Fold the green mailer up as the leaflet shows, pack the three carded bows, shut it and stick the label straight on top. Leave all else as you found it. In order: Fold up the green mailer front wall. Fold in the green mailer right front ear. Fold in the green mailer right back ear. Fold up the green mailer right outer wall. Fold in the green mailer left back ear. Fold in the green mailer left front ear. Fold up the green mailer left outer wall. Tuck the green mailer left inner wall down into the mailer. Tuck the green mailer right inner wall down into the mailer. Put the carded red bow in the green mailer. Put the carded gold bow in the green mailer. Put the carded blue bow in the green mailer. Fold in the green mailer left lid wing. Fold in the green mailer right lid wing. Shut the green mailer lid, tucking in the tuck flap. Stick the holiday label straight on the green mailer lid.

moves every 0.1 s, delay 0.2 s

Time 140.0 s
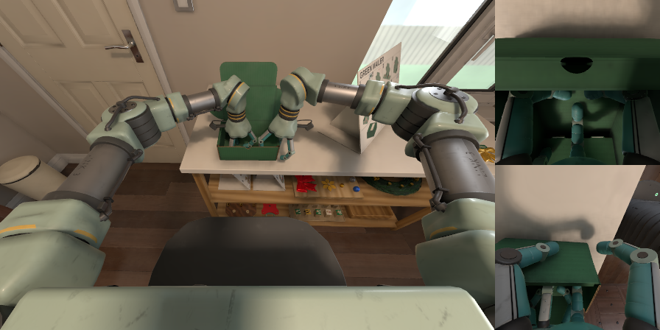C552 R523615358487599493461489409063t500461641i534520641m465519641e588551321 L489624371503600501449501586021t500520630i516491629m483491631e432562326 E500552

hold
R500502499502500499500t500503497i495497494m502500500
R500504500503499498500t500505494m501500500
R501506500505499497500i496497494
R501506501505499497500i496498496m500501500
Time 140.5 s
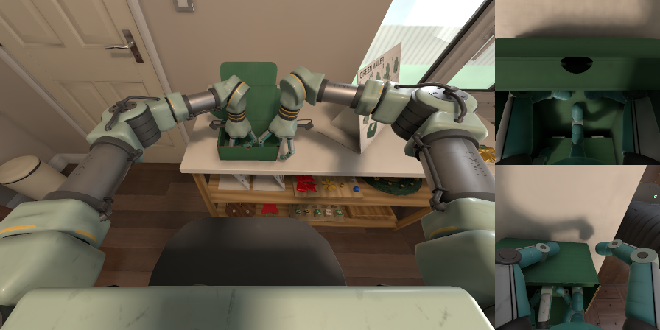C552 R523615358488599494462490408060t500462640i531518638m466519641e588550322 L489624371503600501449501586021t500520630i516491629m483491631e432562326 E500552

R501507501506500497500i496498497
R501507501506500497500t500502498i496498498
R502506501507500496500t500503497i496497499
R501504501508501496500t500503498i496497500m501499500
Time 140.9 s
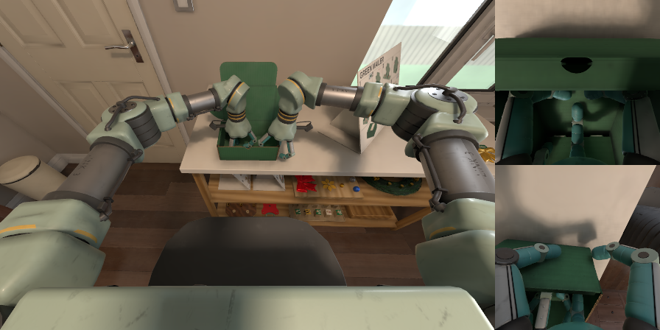C552 R524617359491600499462496408054t500465635i526515633m465521641e588551321 L489624371503600501449501586021t500520630i516491629m483491631e432562326 E500552

R501502501509501496500i496498500
R501502501510502497500t500502500i496498500
R501502501510502497500t500502500i496498500
R501502501510503497500t500502500i496498500
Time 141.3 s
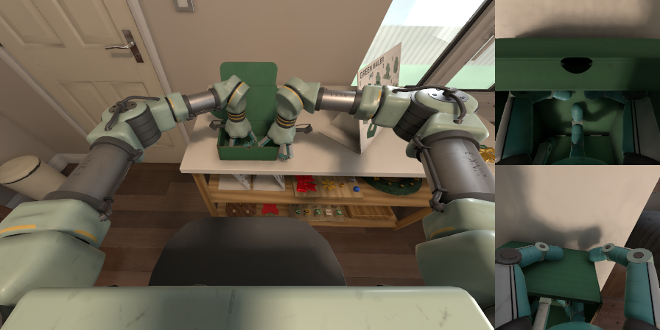C552 R524619360495600508461505408049t500469633i522513632m465521641e588551321 L489624371504600501449501586021t500520630i516491629m483491631e432562326 E500552

R501501501510503497500i496498500
R501500501510505498500t500497501i496498500e502497499
R501500501511506499500i496497500
R501500500511506500500t500497501i496497500
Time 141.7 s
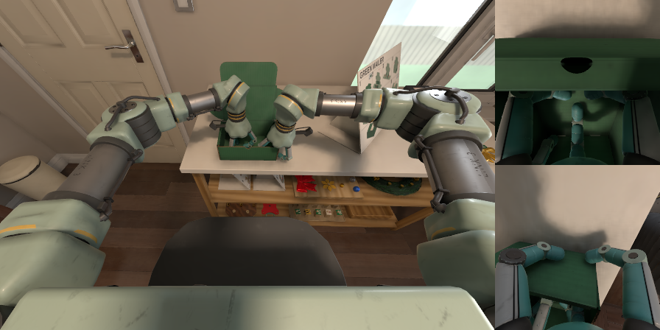C552 R525620360498598519459517410044t500470633i517510632m465521641e589551321 L489624371504600501449501586021t500520630i516491629m483491631e432562326 E500552

R500500500510507501500i496497500
R500501501508507501500i496498500
R500501501506505501500t500501500i499500500m502497500
Rt500507497i493497495m512492497
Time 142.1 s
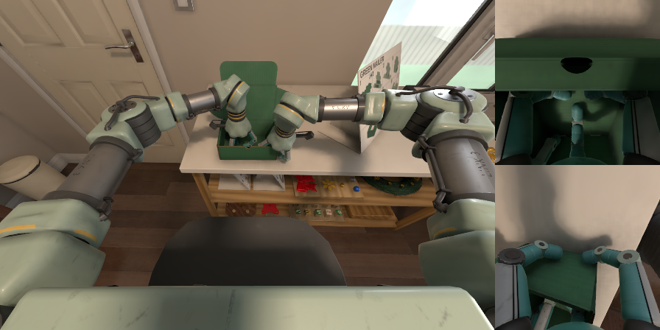C552 R525619361499595531453527416043t500467634i513507633m465521641e590550320 L489624371504600501449501586021t500520630i516491629m483491631e432561326 E500552

Rt500513494i486493489m522486491
Rt500515493i483491485m527483487
Rt500509496i484493487m523487489
Rt500507497i482494488m522488483
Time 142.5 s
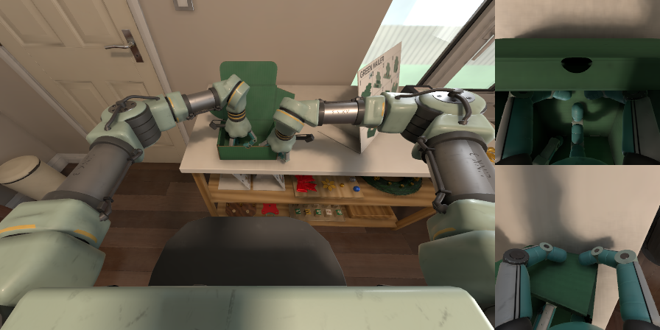C552 R525620361500594534450529419029t500477630i510503630m471516640e591551320 L489624371504600501449501586022t500520630i515491629m483491631e432561326 E500552

Rm519490483
R499496499500500500500t500509498i480495489m519490481
Rt500509498i480495489m515492487
R498497499t500509498i481495488m510495493
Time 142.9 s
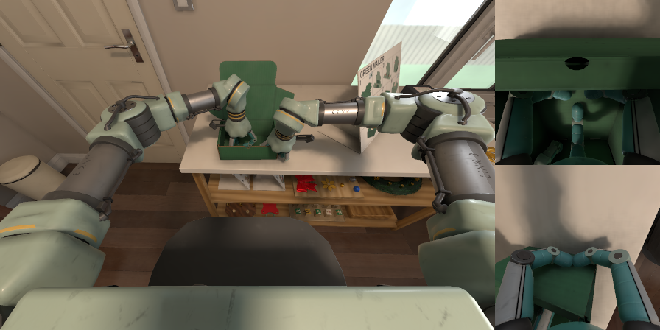C552 R525620361500594534450529419010t500485627i505497627m484509630e591551320 L489624371503600501449501586022t500520630i516491630m483491631e432561326 E500552

Rt500510496i479494486m512494492
Rt500511495i479493485m513493491
Rt500511494i479493484
Rt500512493i479493483m514492490
R499499500500500500500m514492489 L499499499500500500500
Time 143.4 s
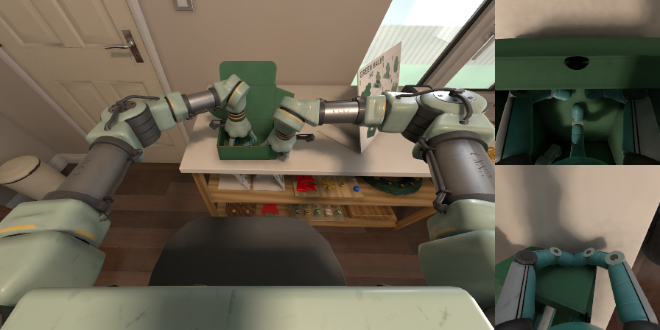C552 R525619361500594534449529419007t500487631i504497631m486508630e591551320 L489624371503600501449501586022t500520630i516491630m483491631e432561326 E500552

Rt500512492
Ri479494482m515491489
Rt500511492
Rt500510492i480495482 Lm499499501
Rt500507494i483497486m512493492
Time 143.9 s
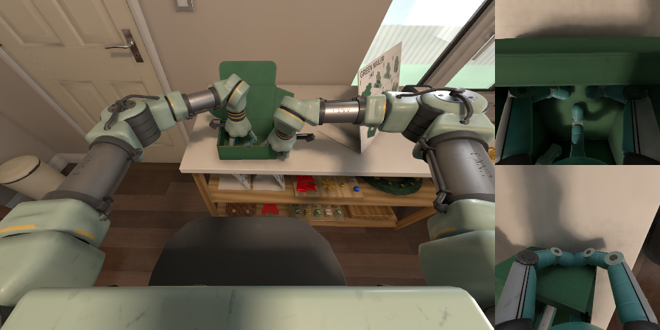C552 R525619361500594534449529419007t500487631i504497632m486508630e591550320 L489624371503600501449501586024t500521631i517490631m482490632e432561326 E500552

Rt500503497i488500492m507496496
R499499498t500499499i493504497m501499499
R498498497t500497501i496505499m499501501
R497498497500499500500i496505499m499500500
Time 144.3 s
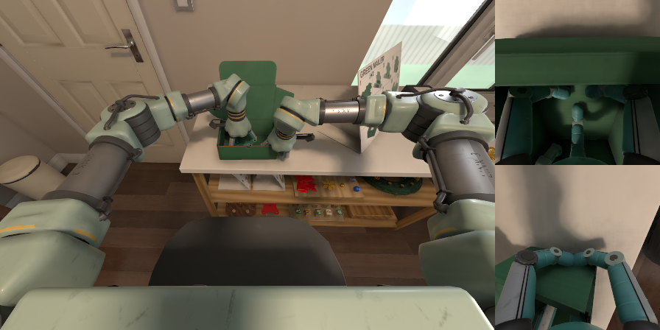C552 R525619361500594534449529419007t500486631i503497632m486508631e591550320 L489623371503600501449500586025t500521631i517490631m482490632e432561326 E500552

Rt500498500
Rt500503497i491501494m506496496
Rt500510494i484496487m513492491
R499498499t500513492i480493482m517490487
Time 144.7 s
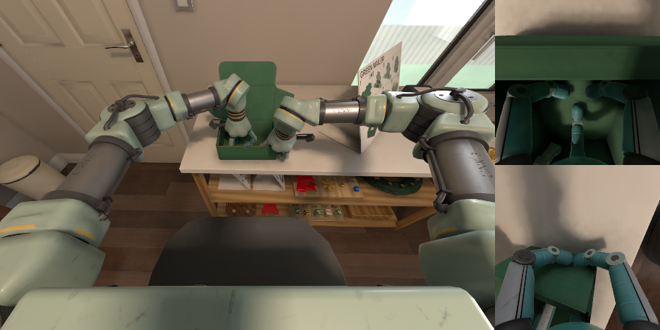C552 R525619361500594534450529419010t500484631i503499632m484510632e591550320 L489623371503600501449500586026t500521631i518490631m482490632e432561326 E500552

Rt500510494i481494483m515491488
Rt500505497i486497489m511494493
Rt500501499i491500494m506497497
Rt500497501i496503499m501500500
Rt500497501i496504499m501500500
Rm500500499
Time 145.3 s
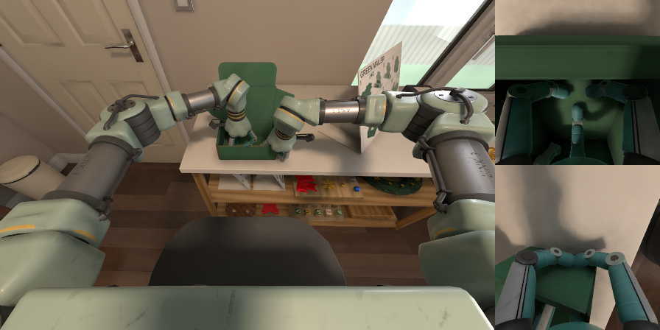C552 R525619361500594534450529419007t500487630i503498632m484509631e591550320 L489623371503600501449501586026t500521631i518490631m482490632e432561326 E500552

Rt500503498i491500494m506496496
Rt500509494i484495486m513492490
Rt500512492i480493481m517489487
Rt500509494i481494483m516491488
Rt500505497i486497489m511494493
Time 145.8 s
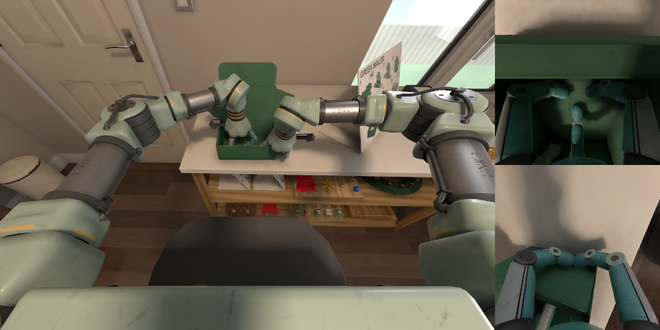C552 R525619361500594534450529419007t500487629i503499632m484509631e591550320 L489623371503600501449501586026t500521631i518490631m482490632e432561326 E500552

Rt500501499i491500494m506497497
Rt500497502i496503499m501500500
hold
Rt500498501m501499499
Rt500503498i491499494m506496496
Rt500509494i484495486m513492490
Rt500512492i480493481m517490487
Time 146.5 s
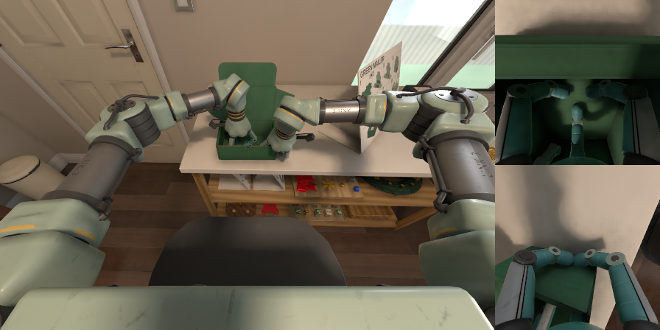C552 R525619361500594534450529419009t500485631i503499633m484510632e591550320 L489623371503600501449500586026t500521631i518490631m482490632e432561326 E500552

Rt500508495i483495485m514492490
Rt500503498i488498491m508495495
Rt500499500i493501496m503498498
Rt500497501i496503499m501500500
Rt500497501m501500500
hold
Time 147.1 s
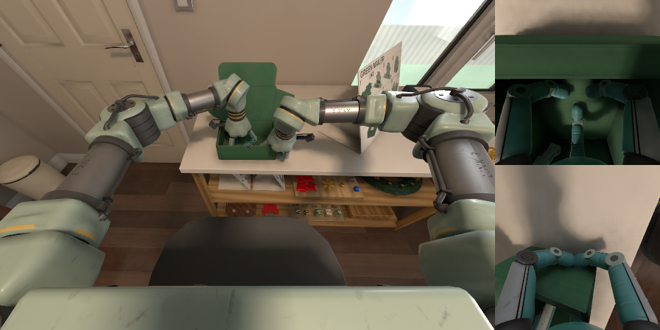C552 R525619361500594534450529419008t500486630i503499632m484509631e591550320 L489623371503600501449500586026t500521631i518490631m482490632e432561326 E500552

Rt500504498i491499493m506496496
Rt500509495i485496488m512493492
Rt500505497i490498491m509494494 L500492498t500502501i502499501m499499500
Rt500494501i505507498m502499498 L500480498t500503501i503498501m497498500
Rt500486503i518515501m495503501 L500462499t500505501i504497501m496498500
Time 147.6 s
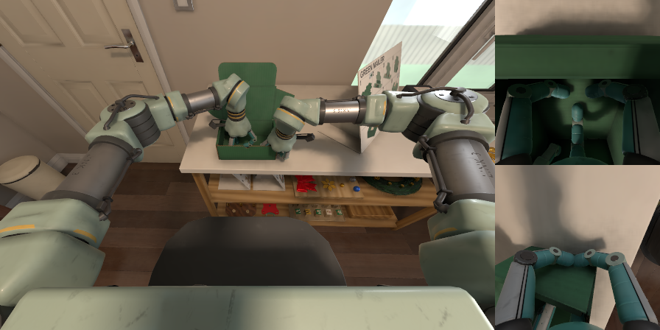C552 R525619361500594534450529419007t500487630i503499632m484509631e591550320 L489623371503600501449501586026t500521631i518490631m482490632e432561326 E500552

Rt500485504i521517502m492504502 L499444499
Rt500490502i520514502m491504502 L496433497
Rt500497500i509505500m495502501 L491427494i501499500
Ri502500499m499501500 L477436485
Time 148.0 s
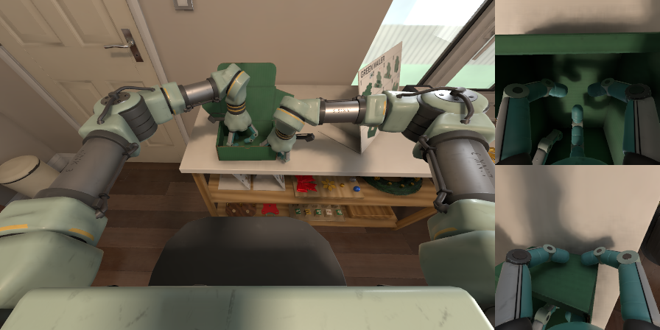C552 R525619361500594534450529419028t500475633i516510632m481511632e591550320 L489615370503600501449501586034t500526633i522487632m478488632e432555326 E500552

Ri498498500 L461450474499501501500m500499500
R499490499m501500500 L446465465499501502500
R499477499t500501500 L439474460
R499458499i499499500 L441479461499501502500
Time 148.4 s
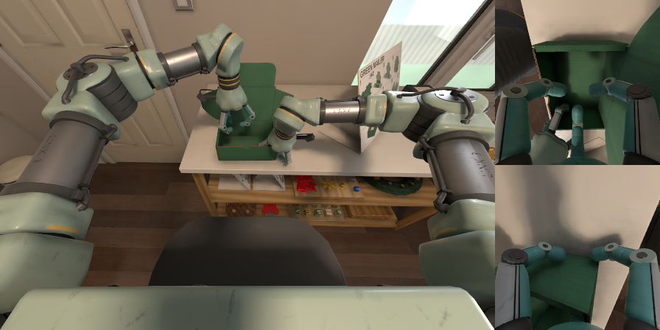C552 R525619361500594534450529419039t500472633i524515632m477514633e591550320 L483594367503600502449500586036t500527633i522487632m477487632e425541324 E500552

R501442498499500500500t500501500 L448482465499501502500
R509433491491500500500 L463487474
R520433483481500500500 L479492485
R527440477474500500500
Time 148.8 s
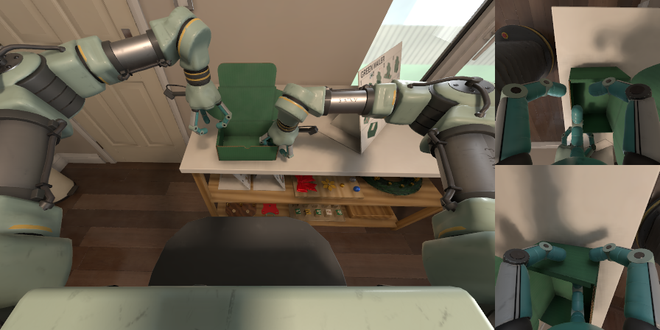C552 R525609361500594534450529419037t500473633i523514633m477513633e592544319 L466587355501600501450500587036t500527633i523487632m478487632e406536317 E500552

R528450475472500500500
R521465480478500501500
R512479487486500501500 L500499499
hold
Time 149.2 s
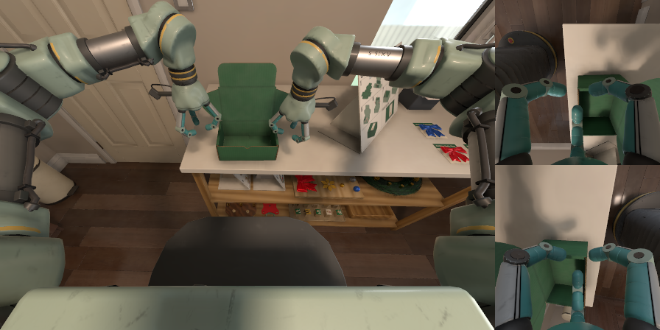C552 R532590355500599512450511414037t500473633i523513633m477513633e595531315 L460585352501600500451500587036t500527633i523487632m478487632e401535314 E500552

hold
hold
hold
hold
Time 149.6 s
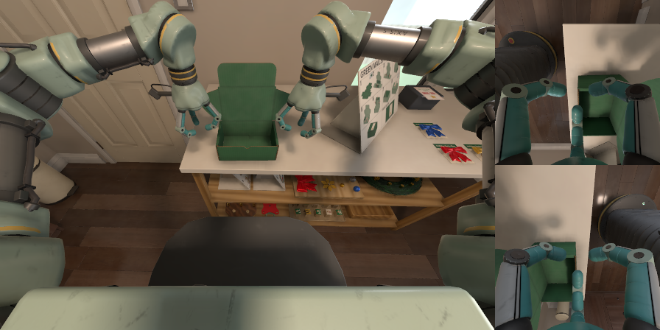C552 R535585351500600500450500413037t500473633i523513633m477513633e595528314 L460585352500600500451500587036t500527633i523487632m478487632e401535314 E500552

hold
hold
R500499498 L499498498
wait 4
Lt500503503i504498504m496498504
Lt500516511i516491512m484491512
Lt500536516i533481516m467481516
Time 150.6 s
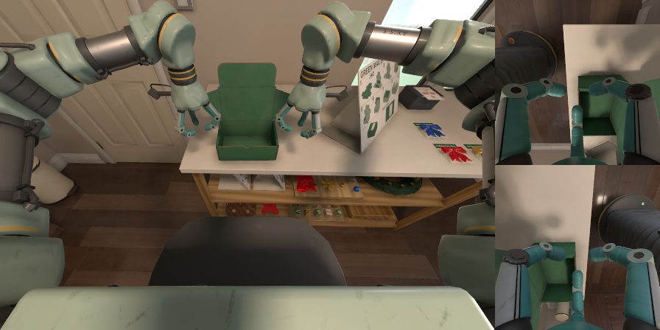C552 R535585351500600500450500413037t500473633i523513633m477513633e595528314 L460585352500600500451500587036t500527633i523487632m478487632e401535314 E500552

Lt500546510i537479510m463479510
Li532482502m468482502
Lt500521498m481490498
Lt500509498i509495498m491495498
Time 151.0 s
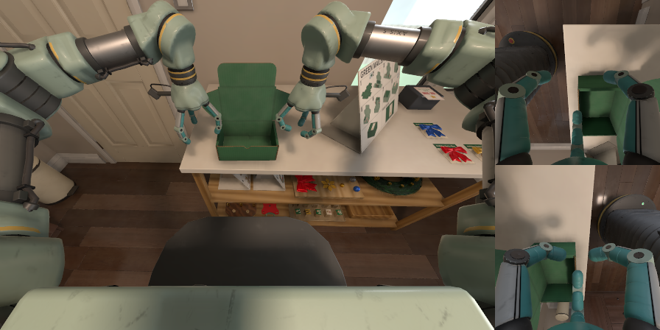C552 R535585351500600500450500414037t500473633i523513633m477513633e595528314 L460585352500600500451500587105t500561649i552470649m448469649e401535314 E500552

hold
hold
Rt500497503i503502503m497502503
Rt500484511i515509512m485509512
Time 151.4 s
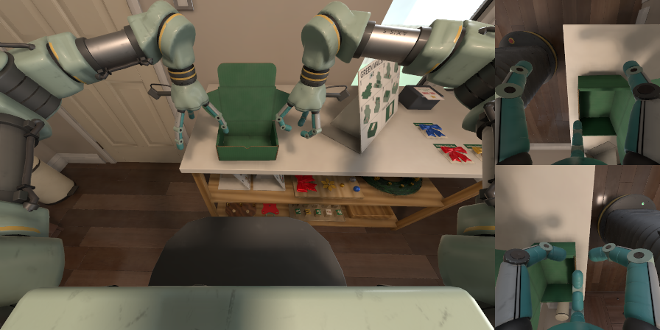C552 R535585351500600500450500414037t500473633i523513633m477513633e595528314 L460585352500600500451500587142t500582647i570459647m430459647e401535314 E500552

Rt500463516i533519516m467519516
Rt500453510i538521511m462521511
Ri532518502m468518502
Rt500480497i519511497m481511497
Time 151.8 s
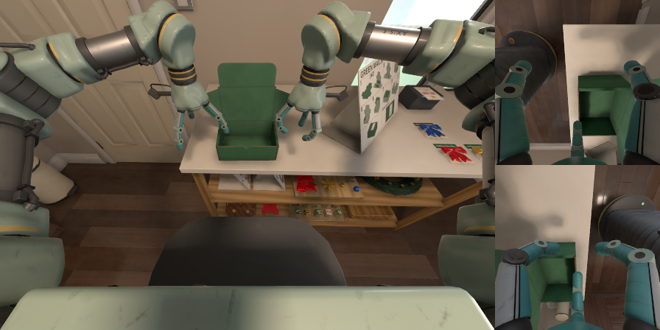C552 R535585351500600500450500414072t500456645i538522645m462522645e595528314 L460585352500600500451500587142t500582646i571459647m429459646e401535314 E500552

hold
Rt500496499m497502499
R501499499t500501500i499499500m501499500 Lt500498500i499501500m502501500
R511500499500495500500t500515500i491495500m509495500 L496498494500504500500t500489500i491505500m509505500
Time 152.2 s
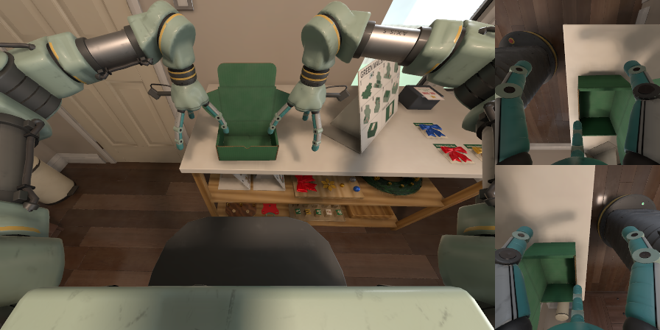C552 R535585351500600500450500414142t500419647i570541647m430541647e595528314 L460585352500600500451500587142t500582646i571459647m429459646e401535314 E500552

R525502498500489500500t500514500i489494500m510494500 L489498486500510500500t500487500i490506500m511506500
R545504497500481500500t500510500i491494500m509495500 L480498476500519500500t500489500i490505500m510506500
R561506496500475500500t500499501i497498501m503498501 L472497467500527500500t500493500i491505500m510506500
R573507496501470500500t500493500i500500499m500500499 L467497461500533500500t500495500i490505500m510506500
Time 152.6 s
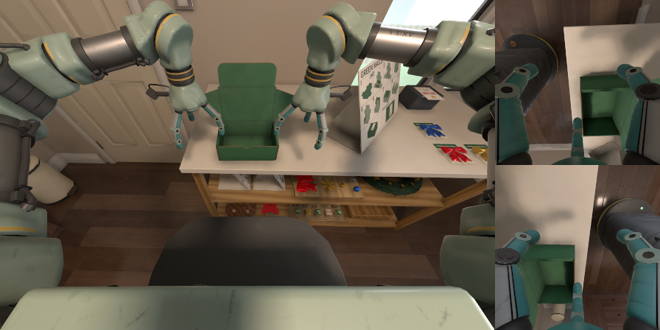C552 R540585351500600500456500410124t500432647i561535647m438536647e597528313 L458585349500600500456500590125t500570647i562465647m439465647e400535313 E500552

R579509496501467500500t500499500i498499500m503498500 L464497458500535500500t500495500i491506500m510506500
R582510496500465500500t500503499m502499499 L463497457499536500500t500494500i491506500m510506500
R582510495500465499500t500506500i498499500m502499500 L462497457499536500500t500493500i491506500m510506500
R582509496500465499500t500507501i491495501m509495501 L465497460499534500500t500492500i490505500m510506500
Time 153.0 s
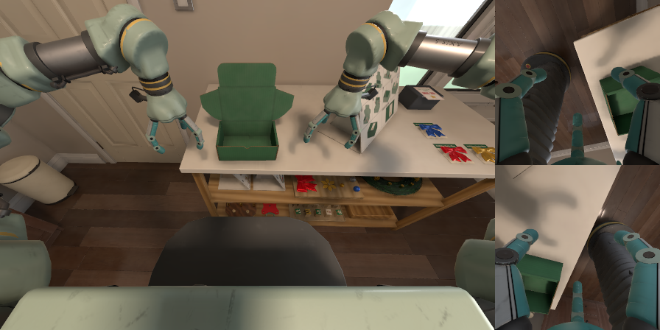C552 R562588351499600500487500401121t500429647i558534647m441534647e611529303 L448584338500600500489500599102t500563647i551471647m451472647e388534305 E500552

R582509495500465499500t500499500i500500499m501500500 L469497464500530500500t500492500i490505500m510506500
R583509496500464500500t500503500i495497500m506497500 L478498474500522501500t500491500i490506500m510506500
R583509496500464500500t500500499i503502499m496502499 Lt500491500i490506500m511506500
R583509496501464500500 L495499493t500490500i489506500m511506500
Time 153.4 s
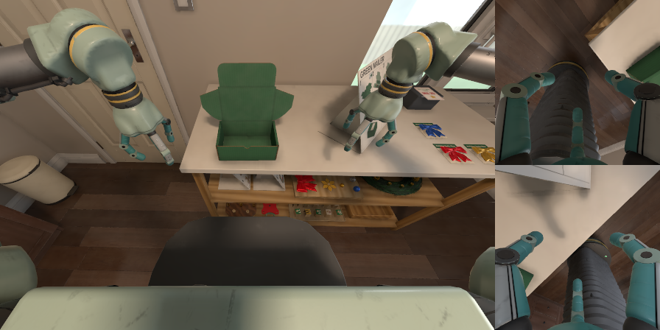C552 R588592350500600500525500403111t500434647i554531647m446531647e624532291 L437584326501600500526500597078t500553647i539477647m463479647e376533294 E500552

R583510496501465499500 Lt500488500i489506500m511506500
R582510496501465499500t500499500i502501500 Lt500488500i489507500m511506500
R581509495500465499500 Lt500488500i489507500m510506500
R575508495500467499500 Lt500487500i494503500m505503500
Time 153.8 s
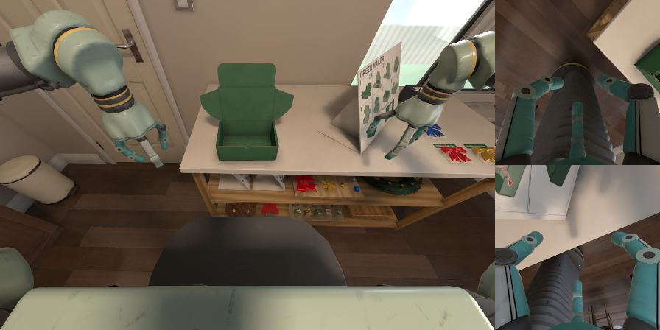C552 R615595350499600500560500420114t500435647i556533646m443533646e630534281 L435584323500600500533500594050t500540647i527484647m475486647e373533290 E500552

R566506495500471499500 Lt500487500i494503500m504502500
R547504496501479499500 Lt500495500i497502499m503502499
R527501497 Lt500494497i488507495m511506495
Lt500496500i499501500m500500499
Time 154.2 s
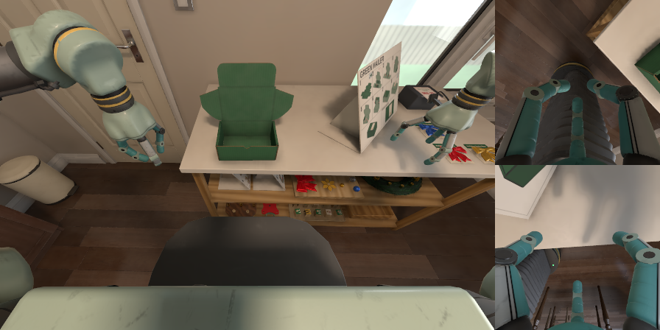C552 R639598349499600500584500445116t500434647i557533646m443533646e632537279 L435583323500600500533500595027t500524647i518489647m483490647e373533291 E500552

R502498499500498499500 Lt500492497i492504496m507504496
Lt500488495i488507492m512507493
Lt500500501i504498501m496498502
hold
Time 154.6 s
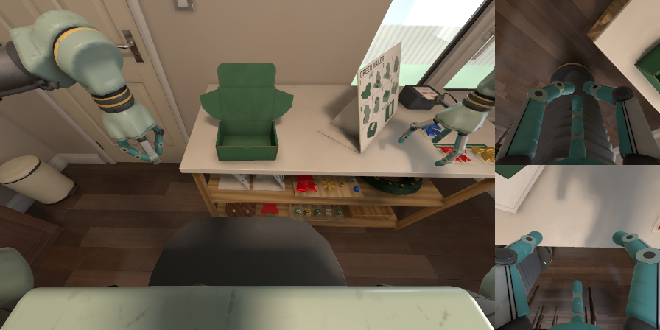C552 R644599349500600500587500451116t500434647i557533646m443533646e633537279 L435583323500600500532500595012t500517645i511494644m489494644e373533291 E500552

Li509494505
hold
R498498499 L499499499
L498499499
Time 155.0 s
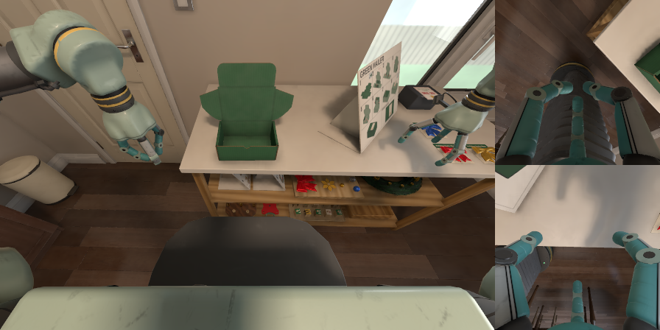C552 R643599349500600500588500452116t500434647i557533646m443533646e632537279 L435583323500600500532500595020t500519646i516491646m484491646e373533291 E500552

hold
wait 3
B501496500
B504485499
B508472498
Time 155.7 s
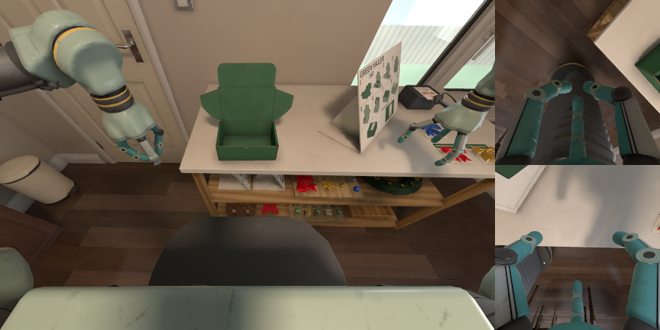C552 R643599349500600500588500452116t500434647i557533646m443533646e632537279 L435583323500600500532500595021t500519647i516491646m484491646e373533290 E500552

R504502500 B512459497
L507498501 B514449497
B516441496
L501498499500500500500 B517437496
